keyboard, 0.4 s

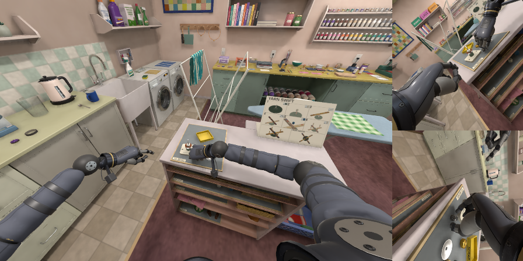R 5 600 468, 4 88 48, -100 0 9, 17, tips 15 25 124, 15 69 126, 7 44 72, -10 41 63, -22 40 57. L -266 530 393, 22 94 27, -57 35 -74, 0, tips 33 -78 95, 29 -109 121, 6 -40 64, -9 -37 59, -22 -37 54. Base. Head -17 40. Camera 629, 0 64 77, 100 0 0

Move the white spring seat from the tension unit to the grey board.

R> d1 r55 w1 middle 0 0 1 ring 0 -1 2 little 0 0 1
